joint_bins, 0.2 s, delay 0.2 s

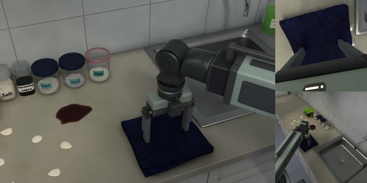R joints -39 25 0 -90 39, 472 347 888, 0 0 -100, 1 -100 0, 110. Torso joints 645. Camera -135 672 1614, 71 -28 -65, -36 -93 0

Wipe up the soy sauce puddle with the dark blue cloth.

128 129 129 128 128 255 129
